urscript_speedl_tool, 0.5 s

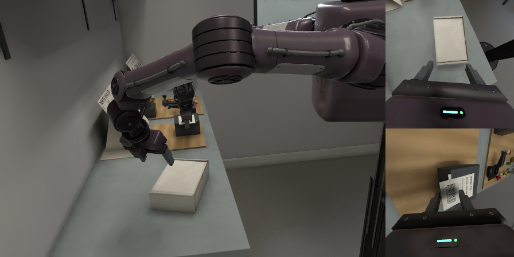R -72 524 1379, -4 82 57, -5 -58 82, 46. L -139 415 805, 21 85 49, 92 0 -40, 81. Base. Camera 1476, -3 38 92, 100 8 0

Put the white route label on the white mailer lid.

speedl(in_tool([0.000, 0.018, -0.009, 0.00, 0.00, 0.00]), a=5) # right
rq_move(160) # right
speedl(in_tool([0.000, 0.000, 0.000, 0.00, 0.00, 0.00]), a=5) # left
rq_move(68) # left
set_base([0.000, 0.000, 0.000])
